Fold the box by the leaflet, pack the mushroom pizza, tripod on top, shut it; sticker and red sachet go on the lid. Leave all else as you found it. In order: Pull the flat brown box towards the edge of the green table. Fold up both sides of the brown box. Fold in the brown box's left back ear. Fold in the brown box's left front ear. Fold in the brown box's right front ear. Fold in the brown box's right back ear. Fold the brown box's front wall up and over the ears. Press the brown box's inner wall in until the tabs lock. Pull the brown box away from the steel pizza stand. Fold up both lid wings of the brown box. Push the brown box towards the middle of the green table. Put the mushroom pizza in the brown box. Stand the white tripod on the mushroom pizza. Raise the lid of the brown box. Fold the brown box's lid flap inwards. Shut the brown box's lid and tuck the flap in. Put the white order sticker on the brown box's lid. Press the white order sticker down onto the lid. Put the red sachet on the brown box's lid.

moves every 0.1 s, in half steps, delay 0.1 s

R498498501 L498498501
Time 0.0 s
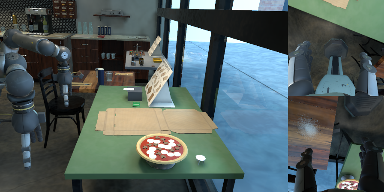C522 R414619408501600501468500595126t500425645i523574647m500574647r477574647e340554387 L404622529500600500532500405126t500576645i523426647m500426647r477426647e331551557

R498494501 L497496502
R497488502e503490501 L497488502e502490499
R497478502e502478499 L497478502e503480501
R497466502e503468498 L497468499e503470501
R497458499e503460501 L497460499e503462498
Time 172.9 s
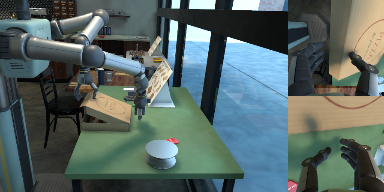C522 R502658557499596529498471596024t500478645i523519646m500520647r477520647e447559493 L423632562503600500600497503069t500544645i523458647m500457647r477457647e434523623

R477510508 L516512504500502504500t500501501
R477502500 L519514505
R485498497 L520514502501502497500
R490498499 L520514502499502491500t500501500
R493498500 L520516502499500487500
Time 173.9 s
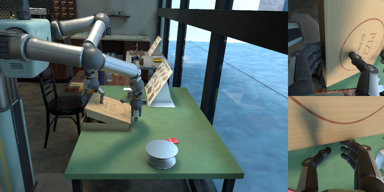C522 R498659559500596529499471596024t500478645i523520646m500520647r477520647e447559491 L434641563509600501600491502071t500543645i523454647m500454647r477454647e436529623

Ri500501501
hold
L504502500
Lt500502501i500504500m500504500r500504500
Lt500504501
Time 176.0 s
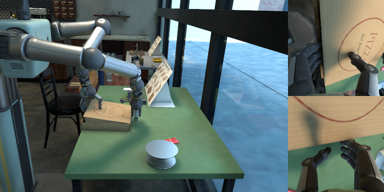C522 R497659559500596529498471596024t500478645i523520647m500520647r477520647e447559490 L431651563522598501598478501069t500543645i523456647m500457647r477457646e438536615

L486506499500500521500t500500501
Ri500501500 L479506500500500532500t500499500
L475506501499500538500t500500499
L477508500499498535500
L481510499501500530500
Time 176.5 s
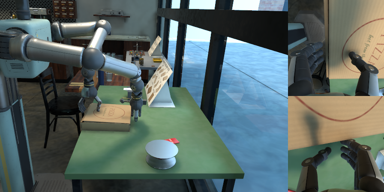C522 R497660559500596529498471596024t500478645i523520647m500520647r477520647e447559490 L426653563495600500600505502070t500545645i523457647m500457647r477457646e438539622

L490506499499500519500t500499500
L495502499
L496502500499500503500t500499501
hold
Lt500498501
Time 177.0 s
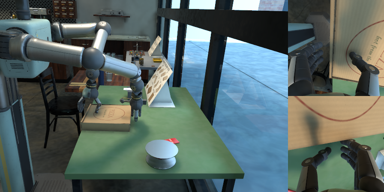C522 R497660559500596529498471596024t500478645i523520647m500520647r477520647e447559490 L425653563487599500599513502071t500546645i523457647m500457647r477457646e437540623

hold
R500492500t500502500i500498500m500498500r500498500 L496500500t500496500i500503500m500503500r500503500
R504478500t500503499i500498499r500498499 L496496500t500493500i500506500m500506500r500506500
R505460501501502502500t500508498i500495499m500496499r500495499 L501488509499496503500t500490500i500509500m500509500r500509500
R502444503504504502500t500513496i500493498m500493498r500493498e503468498 L510476526495484503500t500489500i500511500m500511500r500511500
R495442507505504504500t500499500i500501500m500501500r500501500 L520474551491470505500t500488500i500512500m500512500r500512500
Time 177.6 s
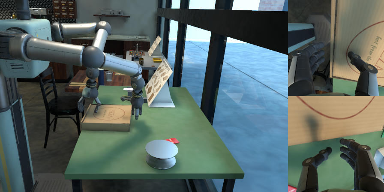C522 R499654559499595530500470595017t500483644i523517646m500517646r477517646e448555489 L425652565486599499599515504057t500539645i523464647m500464647r477464646e436539628

R482452513507506508500t500496502i500502501m500502501r500502501 L531478582486456508500t500488500i500512500m500511500r500511500
R469464518508508509500 L535482602481446511500t500494499i500503500m500503500r500503500e426502649
R463470516509510508500 L540482611478440510500t500499500i500501500m500501500e407502651
R461472516510510510500 L539482609480440509500t500498500i500502500m500503500r500502500
R462470515510510510500 L540482611480438509500t500496499m500503499
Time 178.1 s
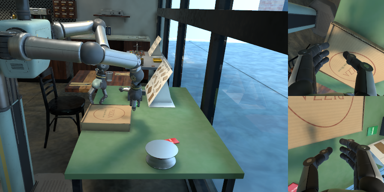C522 R492642563495593537509464593019t500481645i523518647m500518647r477518647e448552482 L435646589484595475585527546037t500529645i523473647m500474647r477473647e415539666

R460474514510510510500 L539484609479438512500t500484495i500508498m500508498r500508498
R461474516511510512500 L540484611479436512500t500498500i500502500m500501500r500501500
R462474515511510512500 L539484609481438511500t500497500i500503500m500502500r500502500
R462472515510510510500 L538484607480440509500t500505502i500498501m500498501r500499501e418512542
R461472513510510510500 L539484609478438510500
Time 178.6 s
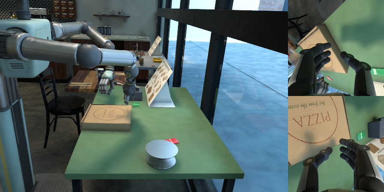C522 R482635568490588546522456587019t500481645i523518647m500518647r477518647e447554474 L446642618497587450543546577025t500522644i523479646m500478646r477478646e387544686

R460472514510510510500 L538482607479436512500
R461472516512510509500e496506477 L537482605481438511500
R462472515513510511500 L537484605480438509500
R462474515511510512500 L536484604480438509500
R464474514510508510500 L535484597483440510500
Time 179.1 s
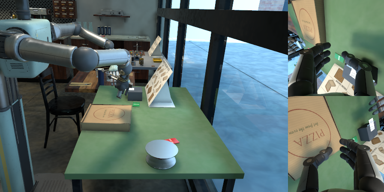C522 R472627573487582556534450580019t500481645i523518647m500518647r477518647e445557467 L457637648522576439490564576029t500525645i523477647m500477646r477477647e370549691

R468478512509508508500 L533484585484448509500
R476484507506506506500 L523488560487462505500
R484490505505502504500 L513492534492478502500
L504496514498490501500
R497496499500500500500
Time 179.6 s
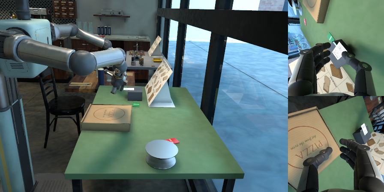C522 R466623576485577562541448575019t500481645i523518647m500518647r477518647e444559464 L464635666539571441460571558029t500525645i523477647m500477646r477477647e366550692

hold
R498498497
hold
hold
R498500497 L499496494
hold
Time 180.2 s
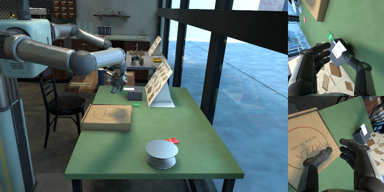C522 R466623576485577562541448575019t500481645i523518647m500518647r477518647e444559464 L464635666540571442460570559029t500525645i523477647m500477646r477477647e366550692

hold
R498498497 L497514483486500492500
L498534469475502484500
L497550467473504481500
L500554468473504481500e534536492
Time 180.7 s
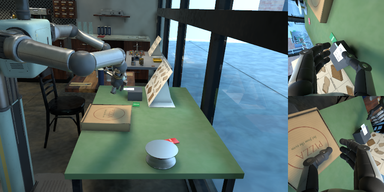C522 R466623576485577562541448575019t500481645i523518647m500518647r477518647e444559464 L465639661544561434466580550029t500525645i523477647m500477646r477477647e367554692

L503548477481502488500e540528489
L507534489e533524490
L516516495
L522504499
L521498500
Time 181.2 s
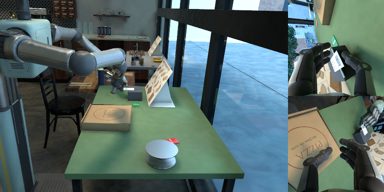C522 R466623576485577562541448575019t500481645i523518647m500518647r477518647e444559464 L468649658547550427473587542029t500525645i523477647m500477646r477477647e375559690

L513498499
L506498499
hold
hold
hold
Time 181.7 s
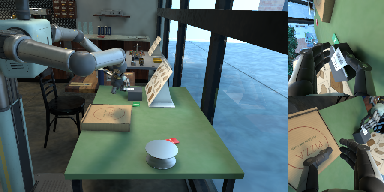C522 R466623576485577562541448575019t500481645i523518647m500518647r477518647e444559464 L471649658547550427473587542029t500525645i523477647m500477646r477477647e377560689

L497500499t500499500i500502500m500501500r500502500
L497502502t500496500i500505500m500505500r500505500
L497502502i500505500
L497500502t500496500i500505500m500505500r500505500
L497500502t500496500i500505500m500505500r500505500
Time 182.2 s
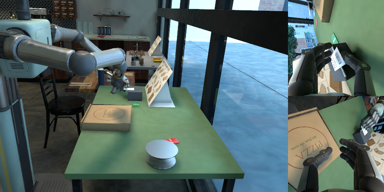C522 R466623576485577562541448575019t500481645i523518647m500518647r477518647e444559464 L470650659547550427473587542021t500521645i523482647m500482646r477482647e377560689

Lt500496500i500505500m500505500r500505500
L497500499t500496500i500505500m500505500r500505500
L497500502t500496500i500505500m500505500r500505500
L497500502t500496500i500505500m500505500r500505500
Lt500496500i500505500m500505500r500505500
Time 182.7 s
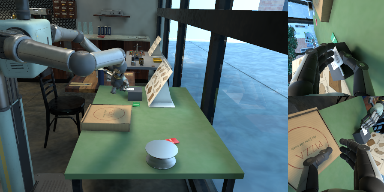C522 R466623576485577562541448575019t500481645i523518647m500518647r477518647e444559464 L470650660547550427473587542009t500516645i523489647m500489647r477489647e377561689

L497498499t500496500i500505500m500505500r500505500
Lt500496501i500506500m500505500r500505500
L496494498t500496501m500504500r500504500
L496492498t500499500i500501500m500501500r500501500
L494486497t500493496i500503498m500505498r500504498
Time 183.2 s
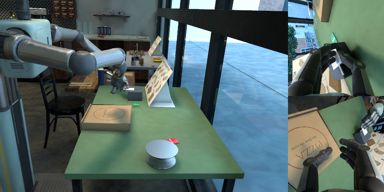C522 R466623576485577562541448575019t500481645i523518647m500518647r477518647e444559464 L470650660547550427473587542001t500512646i523495647m500493647r477494647e377561689

L489478497t500486492i500507496m500509496r500508496
L490466499t500481490i500509495m500511494r500510495
L490458499t500484491m500512494
L491444501t500487493i500505498m500514493r500506497
L490436499t500488494m500516493
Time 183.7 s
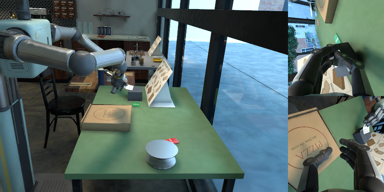C522 R466623576485577562541448575019t500481645i523518647m500518647r477518647e444559464 L468640660547550427473587542000t500505642i523504642m500493647r477500644e370556691

L490436499
L492444498
L494466497m500516492
Lm500517492r500506498
hold
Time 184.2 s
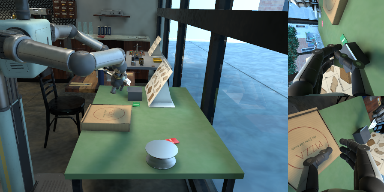C522 R466623576485577562541448575019t500481645i523518647m500518647r477518647e444559464 L466630660547550427473587542000t500506642i523506642m500493647r477500644e364552692

hold
hold
R498500497 L495498482
L488500463
R498504497 L481504435
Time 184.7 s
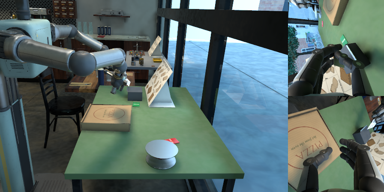C522 R466623576485577562541448575019t500481645i523518647m500518647r477518647e444559464 L465630656547550427473587542000t500506642i523506642m500493647r477500645e363552693

R497506499 L475506413503498501500
R497508499 L472506399
R498506497 L471506394
R498506497 L470508392
R499508498 L471508394501500502500t500488495m500518491r500506497e516500500
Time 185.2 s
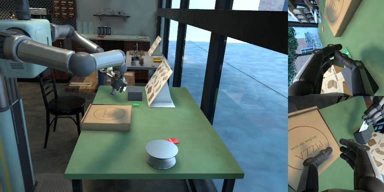C522 R466626575485577562541448575019t500481645i523518647m500518647r477518647e444560464 L459632630547551428472586543000t500506642i523506642m500493647r477500645e360553693

R497508499 L470508392e524500498
R497508499 L470506392502500499500e532506495
R496508498 L468508392e538508494
R496508498 L469508391500498500500
R498508497 L471508390501498502500i500501500m500519490r500507496
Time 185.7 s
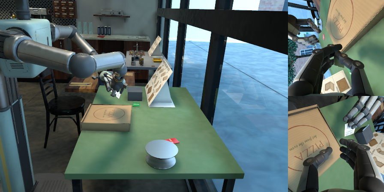C522 R466628576485577562541448575019t500481645i523518647m500518647r477518647e444561464 L451635600548552429471586543000t500506643i523506642m500493647r477500645e368555692

R499508498 L470508392
R499506498 L471506397e570520478
R499506498 L473506405
R498504497 L480504429502500499500
R496502498 L485502451
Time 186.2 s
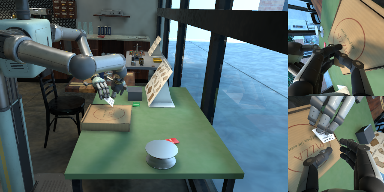C522 R466631575485577562541448575019t500481645i523518647m500518647r477518647e444562465 L445637575547553430470585544000t500506643i523507642m500493647r477501644e385561686

L493500476
hold
hold
hold
R499498498 Lm500520489r500506497
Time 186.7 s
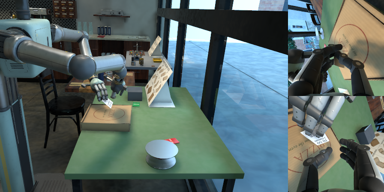C522 R466631576485577562541448575019t500481645i523518647m500518647r477518647e444562465 L444637572547553430470585544000t500506643i523507642m500493647r477501644e387562685

hold
R500498500 L497500499
hold
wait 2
R496500498 L501498497t500494497m500511495r500503498
R496504498 L501496495t500499500m500501500r500501500
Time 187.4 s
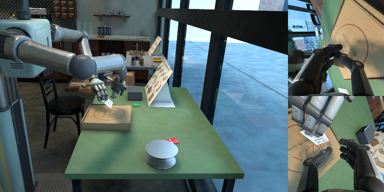C522 R466631576485577562541448575019t500481645i523518647m500518647r477518647e444563465 L444638572547553430470585544000t500506643i523507642m500493647r477500645e387562685

R498510497 Lt500501500i500499500m500499500r500499500
R498512497 L500500496t500501500
R495512496 L500502496t500501500i500498500m500499499r500499500
R495514496 L500504496t500502500i500498500r500498500
R495516496 L500508496t500506500i500494501m500495499r500495500
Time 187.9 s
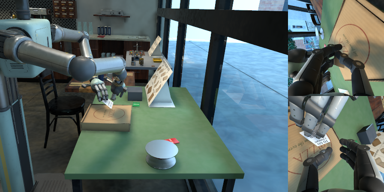C522 R466634575485577562541448575019t500481645i523518647m500518647r477518647e443565465 L445638571547553430470585544000t500507643i523505641m500491647r477498645e388563684

R494518497 L498514497t500512501i500484504m500492500r500488501
R491522496 L494524497t500518501i500481504m500490500r500484501
R489526497 L492530498t500519501i500482503r500486501
R489528497 L492534498t500516500i500488502
R490526499 L492534498t500511500i500493501r500496501
